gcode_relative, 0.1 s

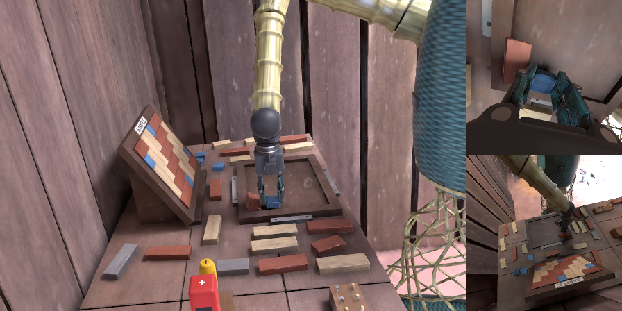R 573 16 55, -1 0 -100, -97 -24 1, 39. Base. Camera 408 970 642, 25 -87 -42, -97 -23 -10

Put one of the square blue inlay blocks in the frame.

G91 G1 X-0.2 Y0.3 Z-3.4 A0.0 B0.0 C0.0 S0.0
